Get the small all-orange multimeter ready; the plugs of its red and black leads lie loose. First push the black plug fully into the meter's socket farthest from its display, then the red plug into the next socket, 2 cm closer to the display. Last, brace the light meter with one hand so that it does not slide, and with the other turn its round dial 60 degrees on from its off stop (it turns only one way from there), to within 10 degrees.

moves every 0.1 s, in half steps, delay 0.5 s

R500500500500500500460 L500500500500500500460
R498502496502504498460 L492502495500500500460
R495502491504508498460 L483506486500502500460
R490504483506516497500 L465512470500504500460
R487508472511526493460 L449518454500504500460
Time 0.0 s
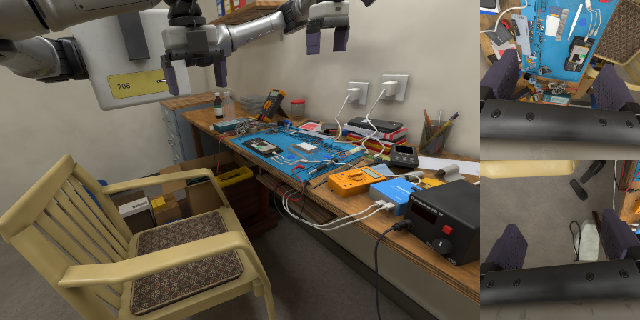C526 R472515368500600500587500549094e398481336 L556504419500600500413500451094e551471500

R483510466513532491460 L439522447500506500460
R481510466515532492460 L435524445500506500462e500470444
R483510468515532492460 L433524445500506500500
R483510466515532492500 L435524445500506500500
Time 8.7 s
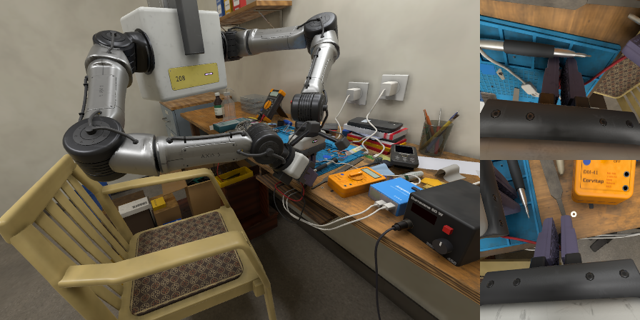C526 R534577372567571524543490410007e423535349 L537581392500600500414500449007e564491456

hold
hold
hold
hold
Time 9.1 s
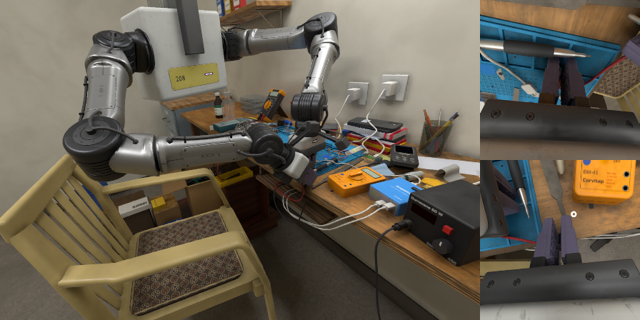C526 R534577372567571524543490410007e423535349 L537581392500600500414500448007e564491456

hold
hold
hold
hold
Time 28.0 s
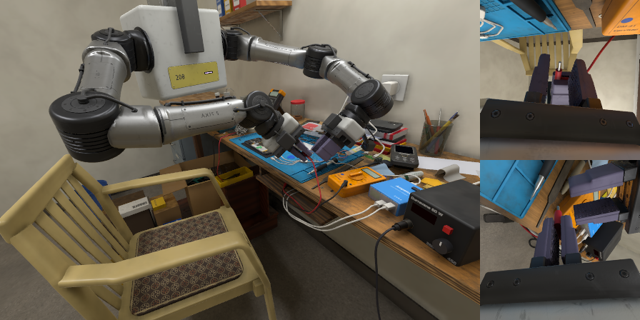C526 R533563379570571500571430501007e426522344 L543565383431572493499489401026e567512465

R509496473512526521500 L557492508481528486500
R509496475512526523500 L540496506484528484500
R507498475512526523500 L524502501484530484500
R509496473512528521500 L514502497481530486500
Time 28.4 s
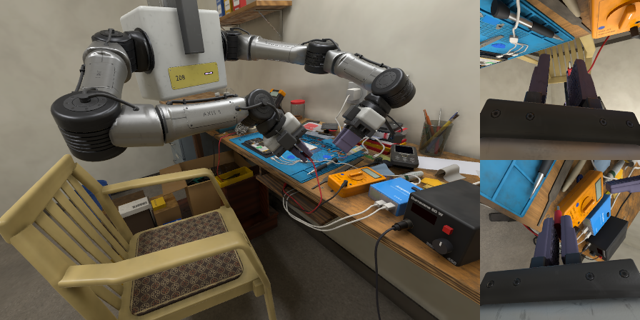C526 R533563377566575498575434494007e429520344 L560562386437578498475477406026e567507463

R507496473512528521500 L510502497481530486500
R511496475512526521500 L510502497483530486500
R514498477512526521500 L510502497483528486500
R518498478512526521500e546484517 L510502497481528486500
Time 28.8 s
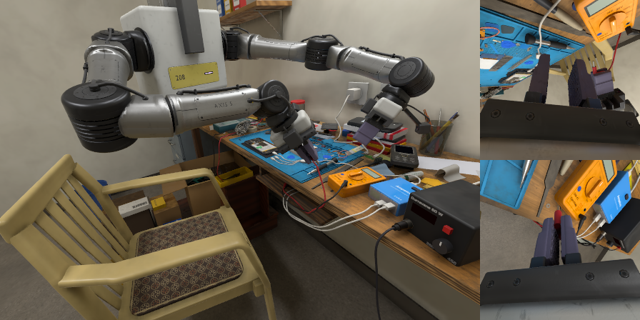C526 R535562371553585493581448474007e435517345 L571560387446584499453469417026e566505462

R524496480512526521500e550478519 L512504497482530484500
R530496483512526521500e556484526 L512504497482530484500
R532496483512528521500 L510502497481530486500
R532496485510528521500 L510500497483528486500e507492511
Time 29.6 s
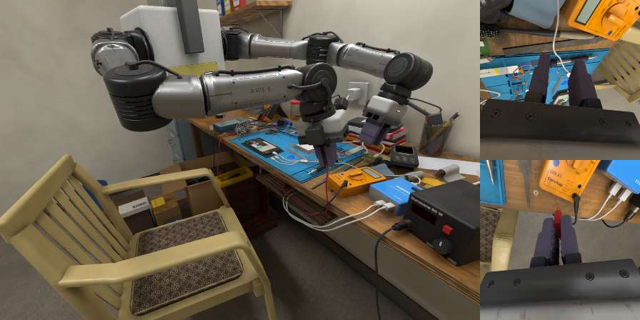C526 R542561361522597495575480438007e451512351 L576562386463593496419466453026e568503464

R510520497503510508500 L510502497483528486500
R502524498502504504500 L510502497483530486500
R500520500 L509502495481530486500
R500510500 L511500495481530486500
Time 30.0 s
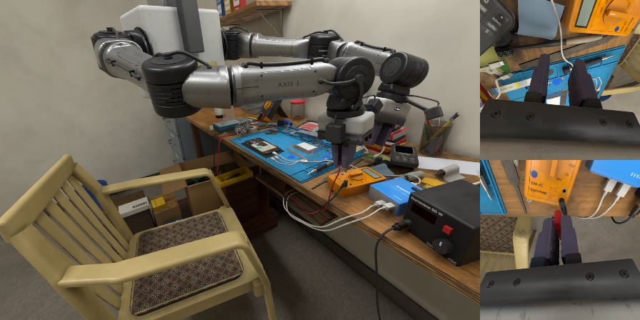C526 R548561358506600501563497423007e464510360 L578562385471595491407470477026e570502467

L511500495481528486500
L509502495483528486500
L509502495483528486500e506500515
L509500495485526488500e505500513
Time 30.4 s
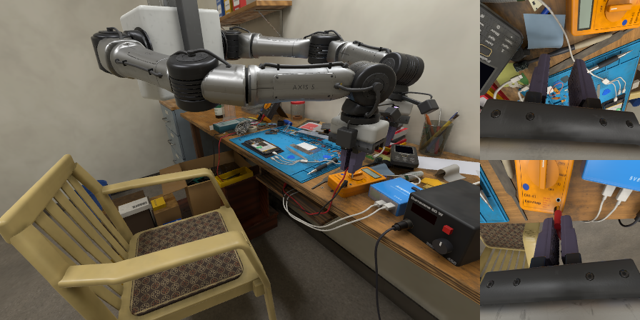C526 R551564357498600505556505417007e472510367 L581562384479596484402479501026e571502470

L506500497489518493500e503502510
L504500498492510495500
R500502500
L500500500
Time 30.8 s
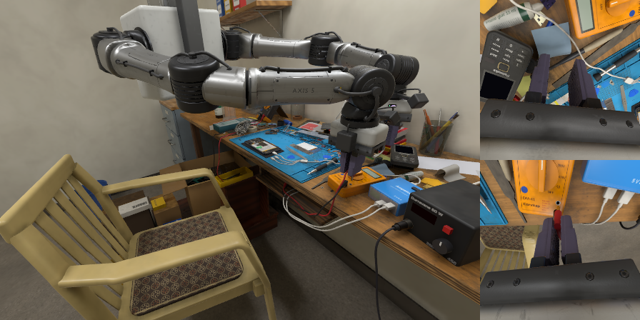C526 R551565357499600504556504417007e472511368 L583562383484596475404491525026e573503473

hold
hold
R500504500
R500508502502502500500
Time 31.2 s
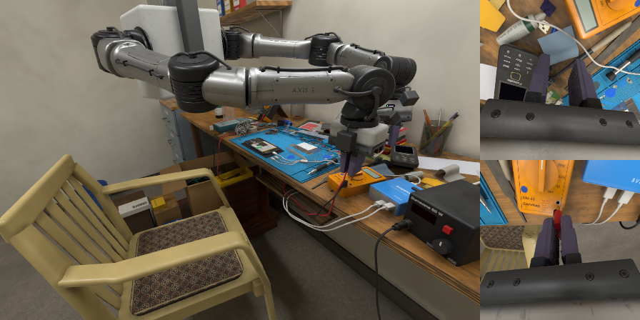C526 R551565357499600504556504417007e472510368 L584562382487594469408500539026e574503475

R498510502
R498508500
R500506498
hold
hold
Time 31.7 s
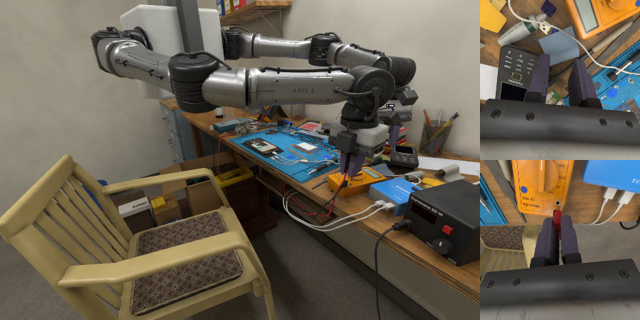C526 R551566357499600504556504417007e472511368 L584562382487594468408500539026e574504476

hold
R498500500
R498502500
R500504500
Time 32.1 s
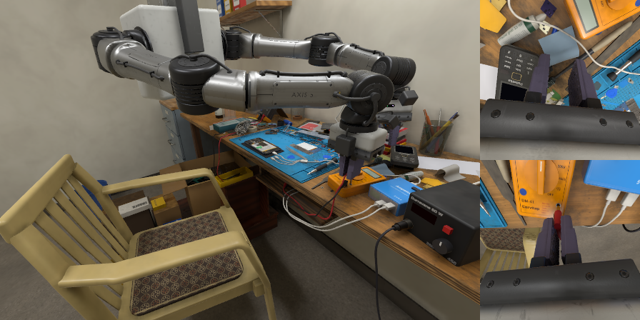C526 R551568357499600505556505417007e472512368 L584562382487594468408500539026e574504476

R500506502
R500506502
R500504500
hold
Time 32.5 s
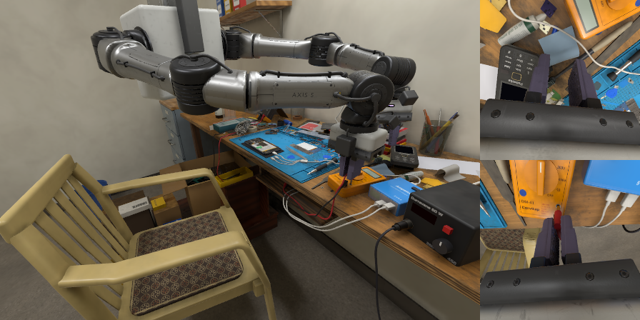C526 R551568357499600505556505417007e472512368 L584562382487594468408500539026e574504476

hold
hold
hold
hold
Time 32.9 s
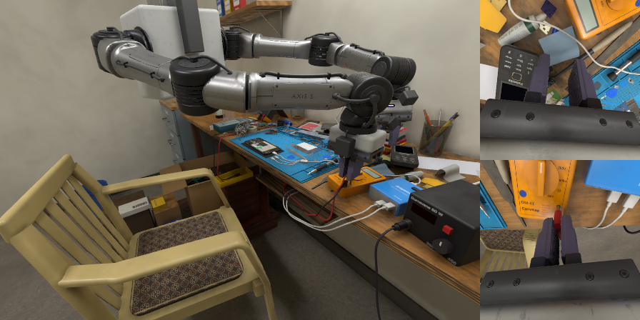C526 R551568357499600505556505417007e472512368 L584562382487594468408500539026e574504476

hold
hold
hold
hold
R500504500
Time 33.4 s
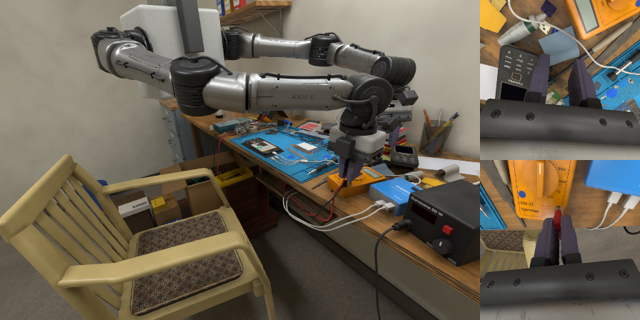C526 R551569357499600505556505417007e472512369 L584563382487594468408500539026e574504476

R500506500
R500510502
R500514502
R500518502
R500518502
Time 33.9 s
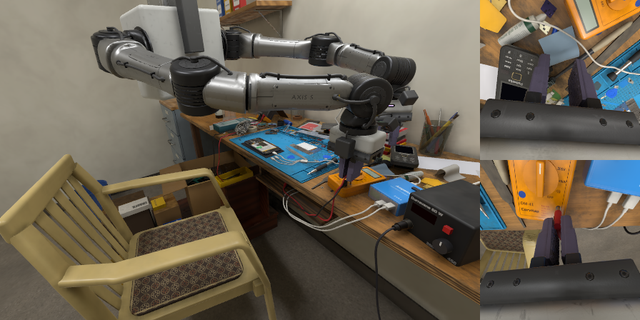C526 R551569357499600505556505417007e472512369 L584562382487594468408500539026e574504476

R500520502
R500520502
hold
hold
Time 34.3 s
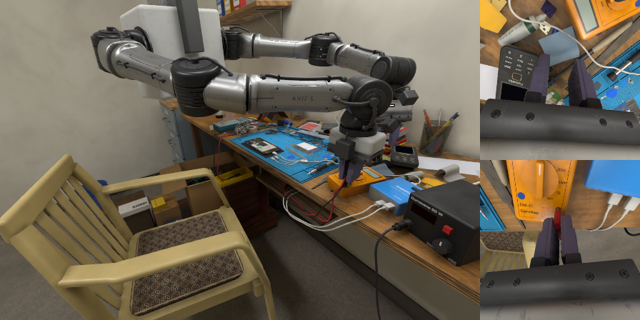C526 R551570357499600505555505417007e472513369 L584562382487594468408500539026e574504476

hold
R498504502
R498498502
hold
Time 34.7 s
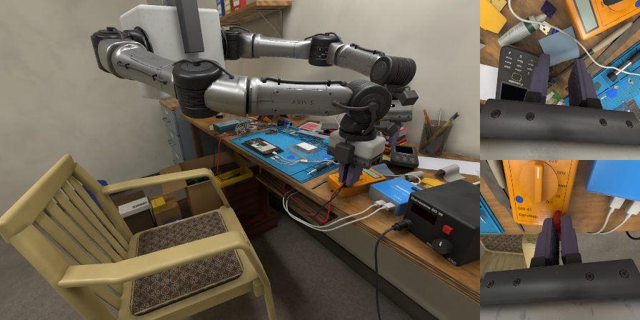C526 R551572357499600506556505417007e472514370 L584562382487594468408500539026e574504476

R500498500
hold
hold
hold
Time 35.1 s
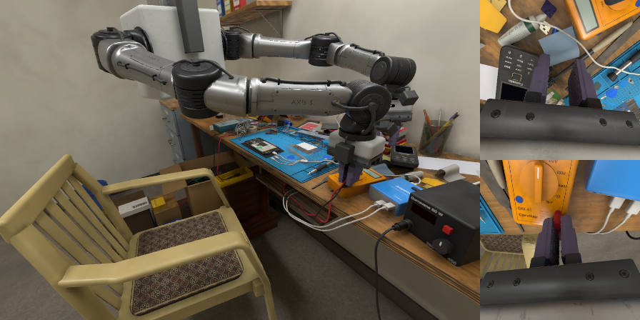C526 R551572358499600505555505417007e472514370 L584563382487594468408500539026e574504476

R500500500
hold
R500500500500500500515
hold
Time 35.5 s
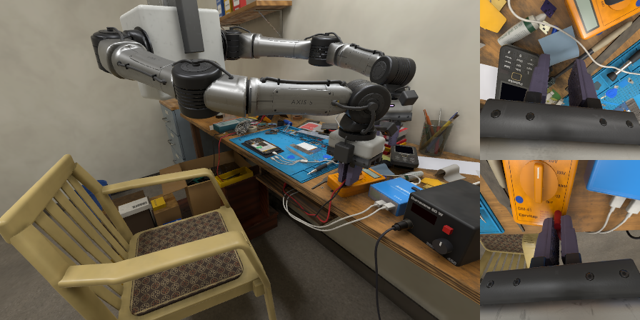C526 R551572358499600505556505417007e472514370 L584562382487594468408500539026e574504476

hold
hold
hold
hold
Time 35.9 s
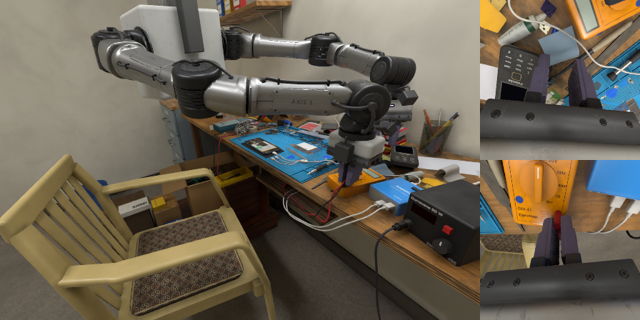C526 R551572358499600505556505417007e472514370 L584562382487594468408500539026e574504476

R500496500
R500484500
R500474500498496498500
R498468500495492491500
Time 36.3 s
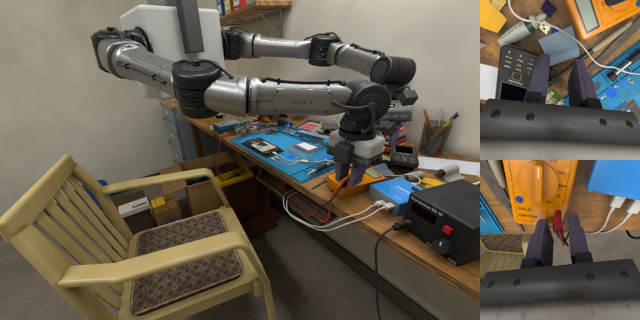C526 R551572358499600505556505417022e472514370 L584562382487594468408500539026e574504476

R492474501491488487500 L498500498500504500496
R489486507490484483500e454500457 L492500495502510498500
R487494511486480478478e450502455 L487500491506518497500
R487496511486478476500e448504458 L482500484509526493500
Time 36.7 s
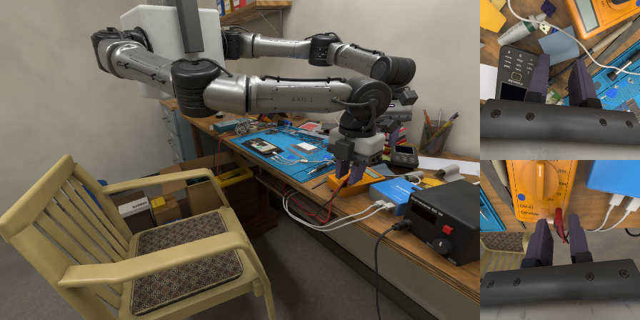C526 R551569358499600505557504418022e471513368 L584562382487594468408500539026e574504476

R487498511486478476500 L476500479509532491500
R487498511486478476500 L476502479509534491500
R489498513484478476500 L476502481511536491500
R489498513484478476500 L476500479511536491500
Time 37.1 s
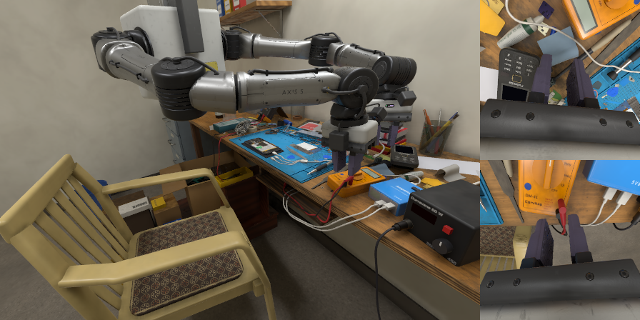C526 R549565359512599497565490425022e462512359 L583562382486595471411500545022e573504473

R487498513486478476500 L476500477509534491500
R487496511486478476500 L476502479509534491500
R489496513486478476500 L472506481511536491500e470490459
R488496515484478476500 L466510482511534489500
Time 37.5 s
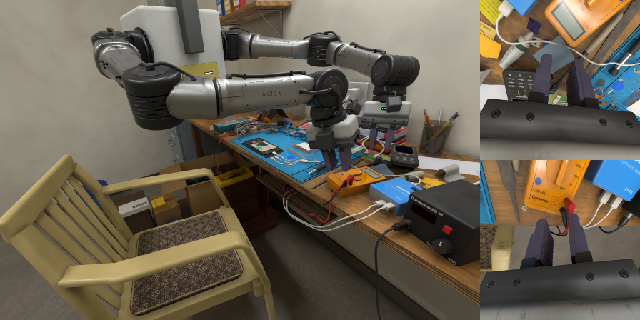C526 R547564361530595490573470439022e452514352 L578563377486597482425502566022e569503465

R493500513484478476500e467510488 L464512482509534489500
R503506512486480476500e475512493 L462516482509534491500
R515516514486480476500e488522503 L464518482509532493500
R529526513486480478500e499528510 L467520484509526493500
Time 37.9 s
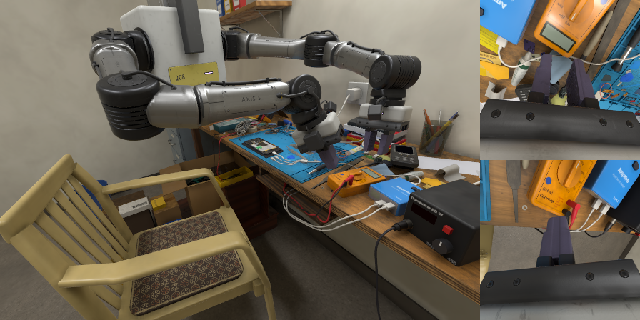C526 R544563364546588486575453453000e445516349 L573563373489599491442501582022e564503458

R531528511488482481500 L475520487507518495500
R525520509492486485500 L483518492
R516512504495492491500 L490512495
hold
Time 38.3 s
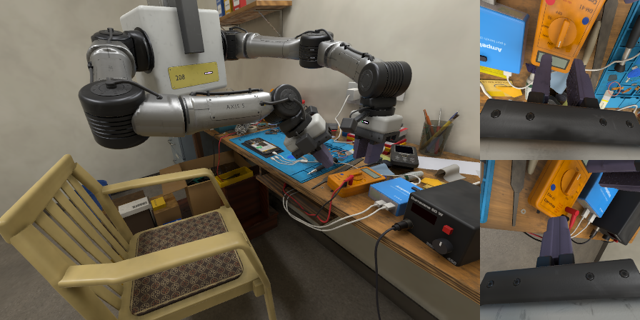C526 R544564367563577486571436471000e438518347 L565566369495600500465498594022e558502449

R502502500
hold
hold
R500506500 L498508500
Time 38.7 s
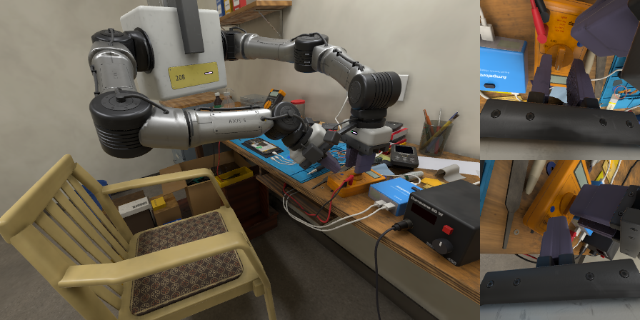C526 R549569369573567488565426485000e439524349 L560570367498600505475495597022e552504444

R498512500 L498514502
R498516502500500498500 L498518502500500498500
R498516502 L498518502
R498516500
R498514500
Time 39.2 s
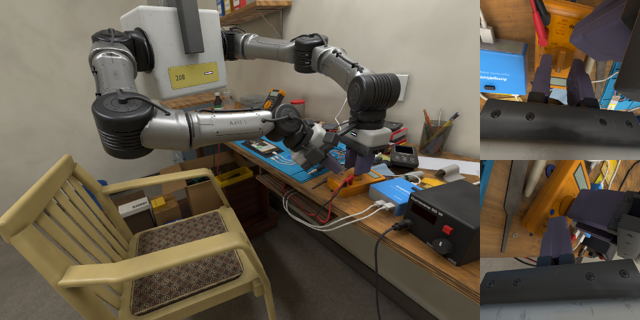C526 R550569369574566489565425485000e439525349 L560570367498600504475495597022e552504444

R500508500
L500500500
hold
L500500500500500500478
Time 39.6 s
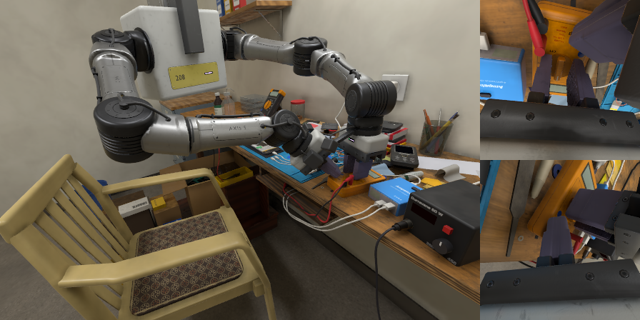C526 R549573369574566489564425485000e438527350 L560574367499600505475495597022e551506443

L500500500
hold
hold
hold
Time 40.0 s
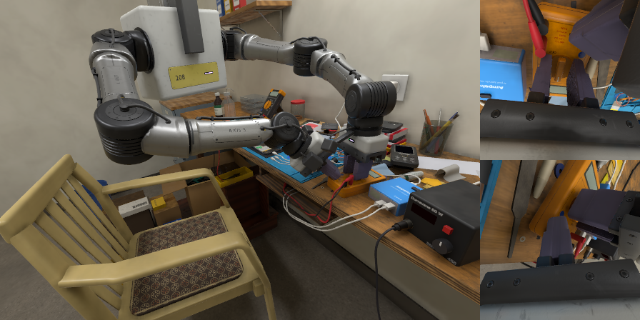C526 R549573369575566488564425485000e438528351 L560574367499600504475495597022e551506443

hold
hold
hold
hold
hold
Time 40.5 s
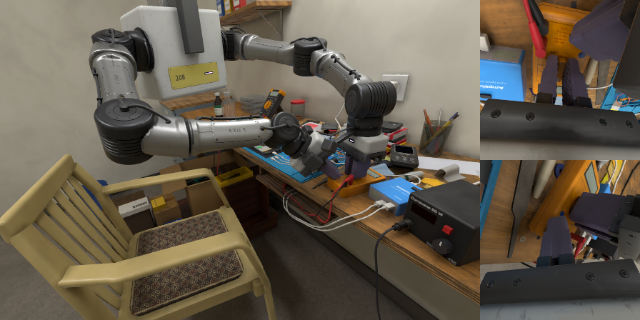C526 R549573369575565488564425485000e438528351 L560574367499600504475495597008e551507443

L500500502500508500500
L500500502500520500500
L500500502500532502500
L500500500500542502500
L500500500500548502500
L500500500498548502500
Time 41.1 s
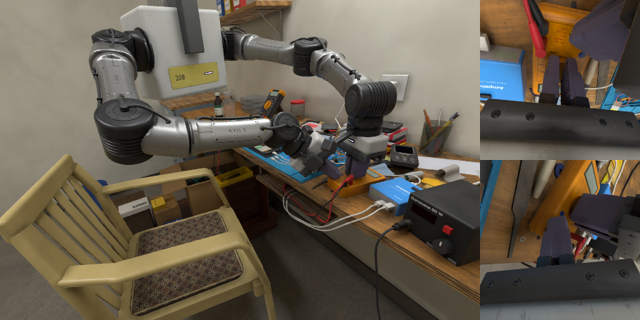C526 R549573369575565488564425485000e438528351 L560574367499600504475495597007e551507443

L500500500498548504500
L500500500500548504500e500494502
L500500500500550504500
L500500500500550502500
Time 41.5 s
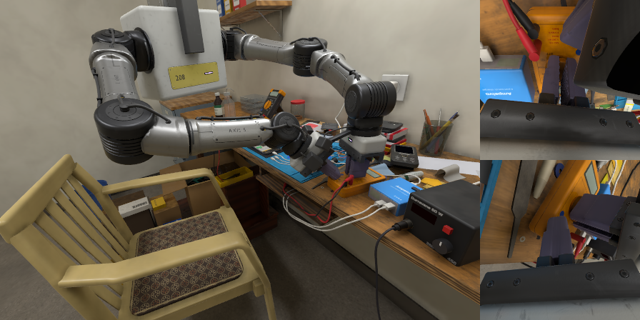C526 R549573369575565488564425485000e438528351 L560574367499600505497495600007e551507443

L500500500498548502500
L500500500498546504500
L500500500500536504500
L500500500500524502500
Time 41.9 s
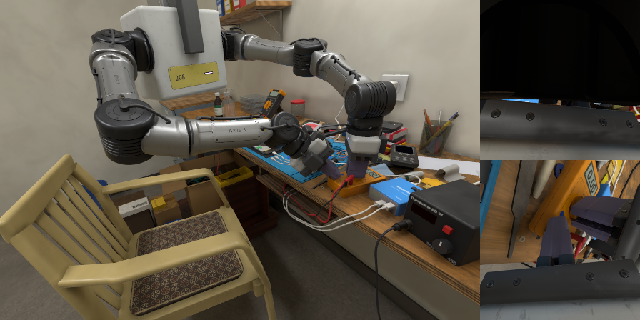C526 R549573369575565488564424485000e438528351 L560574367499600505537496593007e551507443

hold
L500500500500504500500
hold
hold
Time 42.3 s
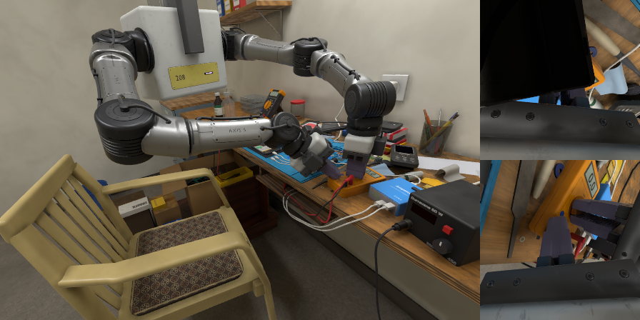C526 R549573369575565488564424485000e438528351 L560574367499600504564497577007e551507444

L500500500500500500517
hold
hold
hold
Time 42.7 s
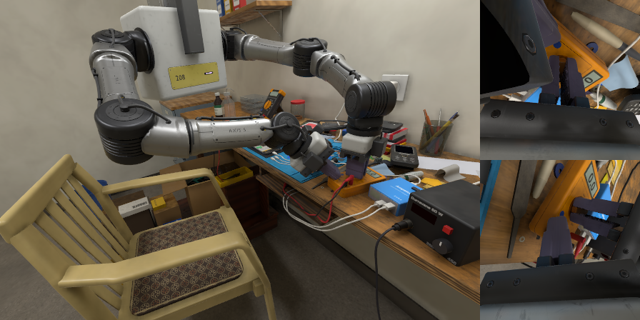C526 R549573369575565488564424485000e438528351 L560574367499600505572498569007e551507444

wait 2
L498500502
L498492502
L500478502500500500526
R496498502 L502454502e514468505
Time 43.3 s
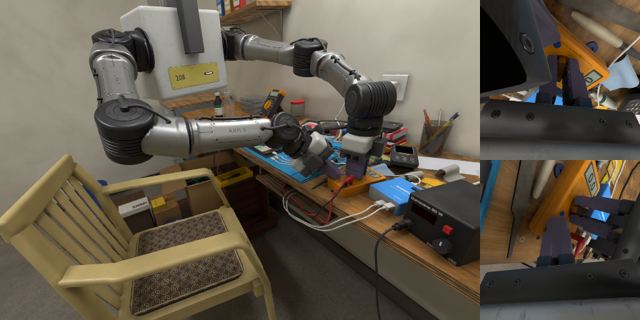C526 R549573369575565488564424485000e438528351 L560574367499600505572498569016e551507444

R492486503502500500540 L506432503e517454508
R483460504500500500540 L510414505e521448512
R474438503500500500540 L513408507e522448518
R459426504500500500540e467458470 L514418505
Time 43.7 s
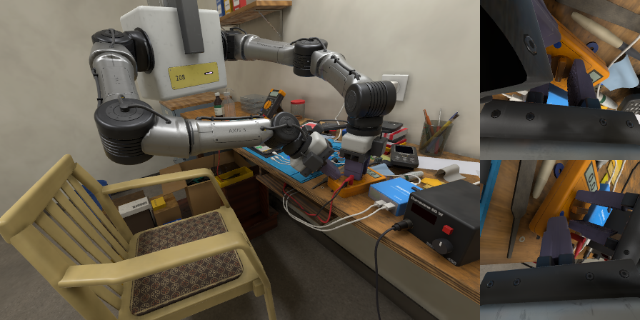C526 R549574369575565488564424485000e438528351 L560573367499600505572498569024e552507444

R449422507500500500540e459456470 L510442505
R451432507500500500537e464462476 L504468504
R463454506
R479472504
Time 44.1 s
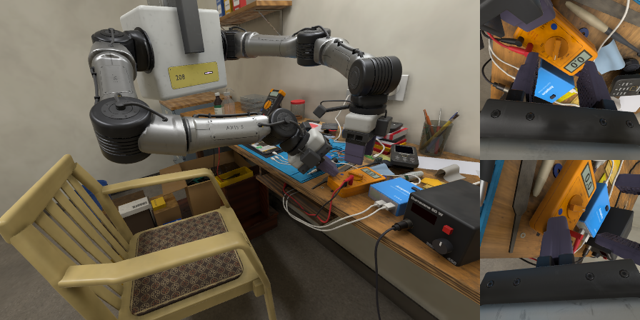C526 R548570370575566489564425485000e437526349 L561560368499600504572498569050e555498446

hold
hold
hold
L500500500
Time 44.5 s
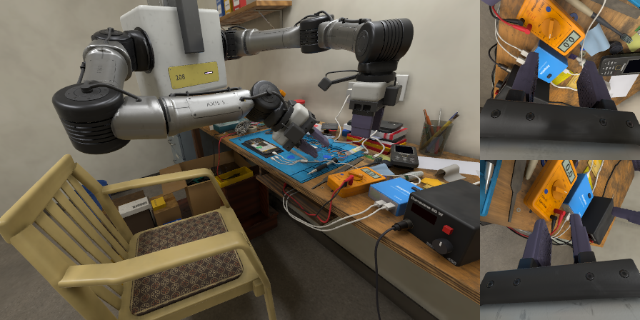C526 R537553371575565488564424485035e428517342 L563546369499600504572498569050e558491448

hold
hold
hold
hold
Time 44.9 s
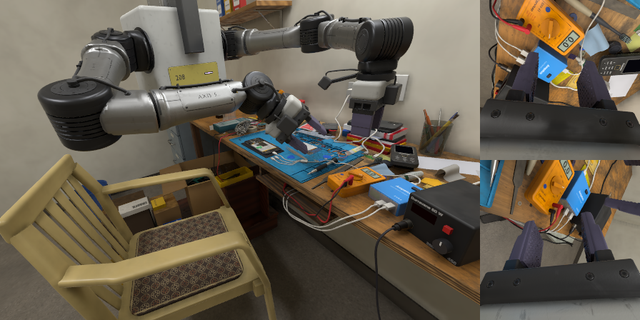C526 R535551371575565489564424485050e427516342 L563546369499600504572498569050e558491448

hold
hold
hold
hold
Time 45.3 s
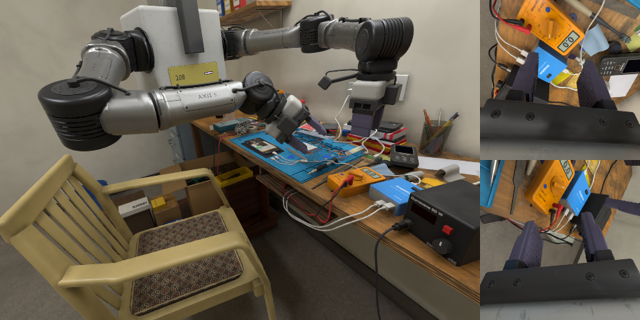C526 R535551371575565489564425485050e427516342 L563546369499600505572498569050e558491448

hold
hold
hold
hold
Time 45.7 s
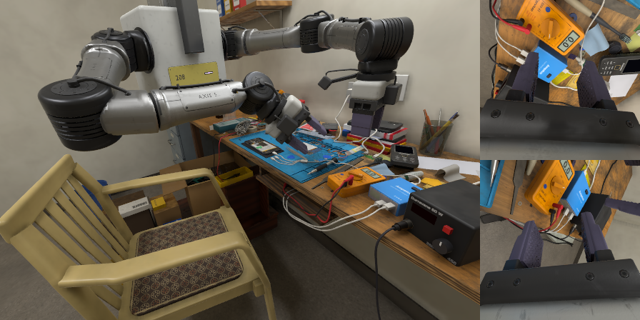C526 R535551371575566489564425485050e427516342 L563546369499600505572498569050e558491448

done
